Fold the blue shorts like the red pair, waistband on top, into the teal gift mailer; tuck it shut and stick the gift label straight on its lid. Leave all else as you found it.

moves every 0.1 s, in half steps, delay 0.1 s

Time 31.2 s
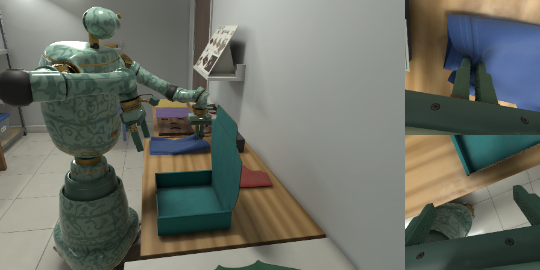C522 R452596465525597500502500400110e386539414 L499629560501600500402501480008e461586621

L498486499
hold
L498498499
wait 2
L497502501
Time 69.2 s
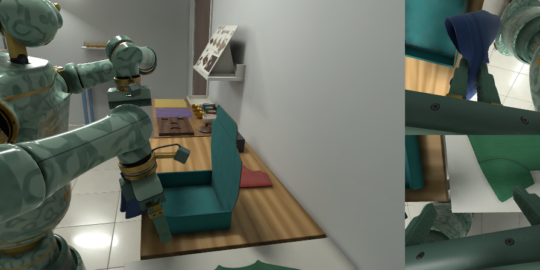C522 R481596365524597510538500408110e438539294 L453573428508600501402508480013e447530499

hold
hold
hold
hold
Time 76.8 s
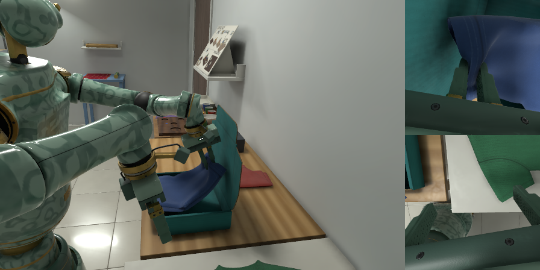C522 R481596365524597510538500408110e438539294 L510604439534594507408535481013e449568493

L502510501502500494500
L500510500500502494500
L499510502500502494500
L499510502500500494500
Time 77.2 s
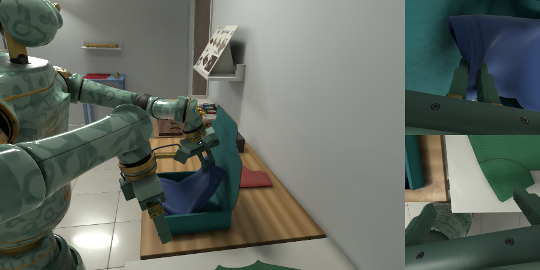C522 R481596365524597510538500408110e438539294 L511607439540591508410540482013e448571494

L500510500
L500506500502500496500
L500504500
hold
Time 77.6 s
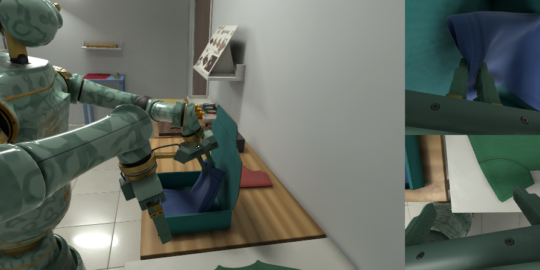C522 R481596365524597510538500408110e438539294 L511609439543590508412544482013e447573495

hold
L498498499
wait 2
L500496500
L500494500
L498490499
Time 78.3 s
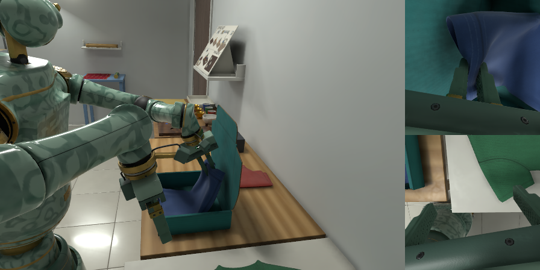C522 R481596365524597510538500408110e438539294 L511609439543590508412544483013e447573495

L498486499
L500484500
L500482500
L500478500499500502500
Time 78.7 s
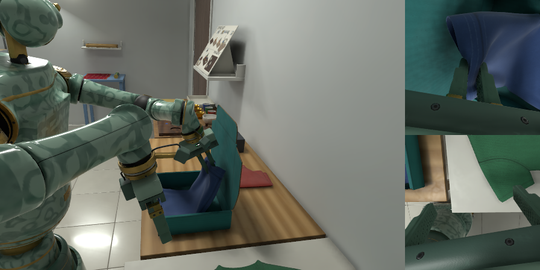C522 R481596365524597510538500408110e438539294 L511607439543590508412544483013e447571495

L500476500
L499476502
L499476502
L500478500
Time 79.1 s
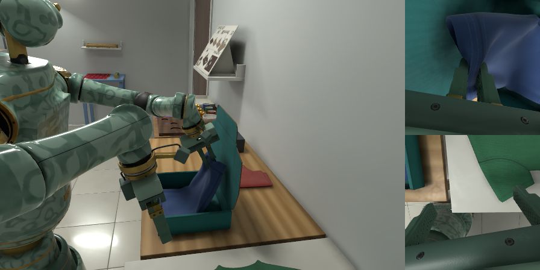C522 R481596365524597510538500408110e438539294 L511602439542590508412543483013e448569495

L500478500
L498478499
L500478500499500502500
L500482500
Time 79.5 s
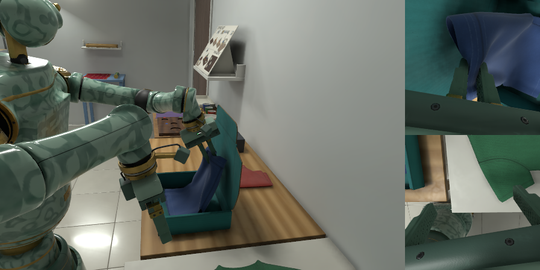C522 R481596365524597510538500408110e438539294 L511598439542590508412543483013e449566494

L500486500
L500490500
L497492501
hold
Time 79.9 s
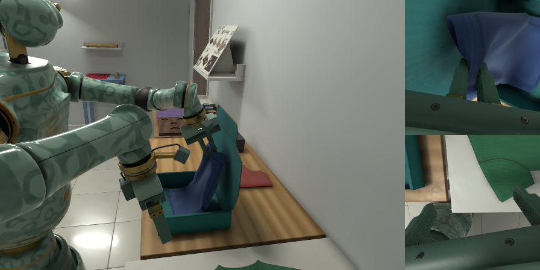C522 R481596365524597510538500408110e438539294 L512595439542591508411542482013e449564494

hold
L500498500
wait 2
L500502500
L500506500
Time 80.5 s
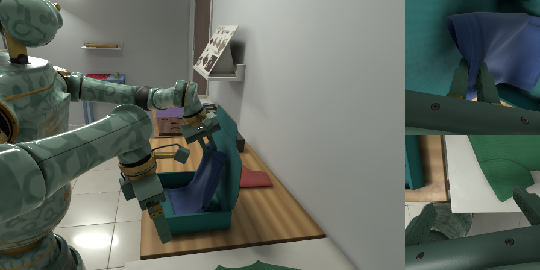C522 R481596365524597510538500408110e438539294 L511594439542591508411542482013e449563494

L500510500503502499500
L500512500
L500516500503504499500
L499518502
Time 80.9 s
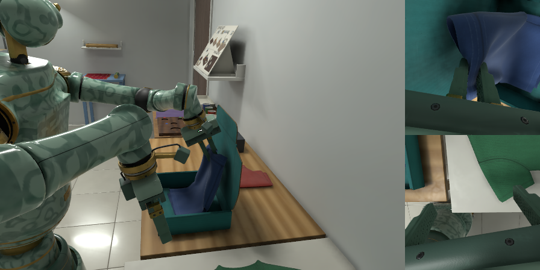C522 R481596365524597510538500408110e438539294 L512597439542590508411543484013e449565494

L499520502500504500500
L500520500503504499500
L500518500
L500516500501502498500
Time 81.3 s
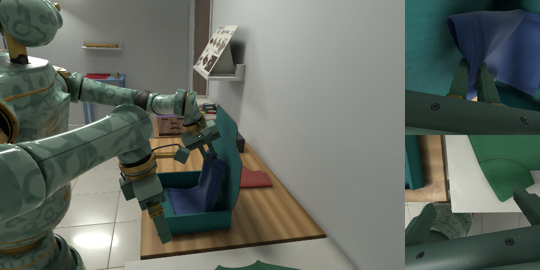C522 R481596365524597510538500408110e438539294 L512601439543590508411543487013e448568494

L499516502
L497514501
L496514498500502500500
L496514498503502499500
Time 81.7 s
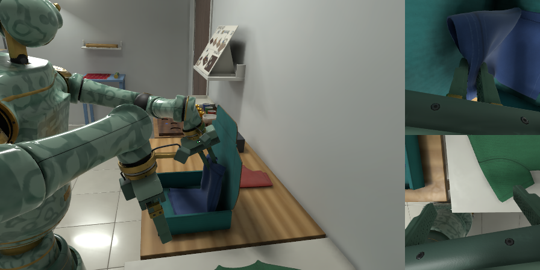C522 R481596365524597510538500408110e438539294 L512605440543590508411544488013e448570495

L498514499
L496514498
L496512500
L496510500501502498500
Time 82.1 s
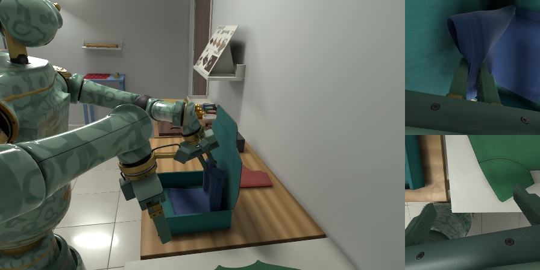C522 R481596365524597510538500408110e438539294 L512608439544589509411545489013e447572494

hold
L498504499
hold
hold
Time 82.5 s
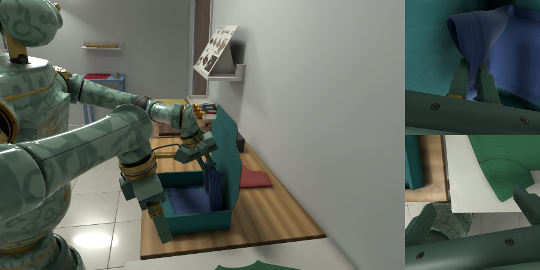C522 R481596365524597510538500408110e438539294 L511610439545589509412545490013e447573495

hold
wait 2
L494498500
L488500497
L486502497
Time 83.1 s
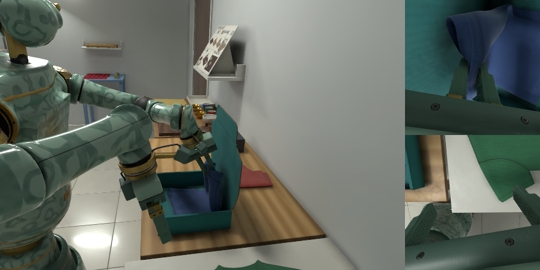C522 R481596365524597510538500408110e438539294 L511610439545589509412545490013e447573495

L486502497501498498500
L484504498e495512502
L482504497
L482504497498500499500
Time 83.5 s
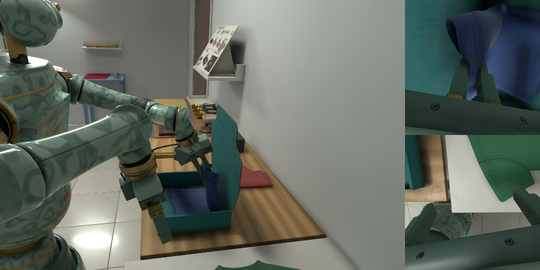C522 R481596365524597510538500408110e438539294 L507611438545589509412546489013e446575496

L482506497
L482506497501498498500
L481506494
L479508494
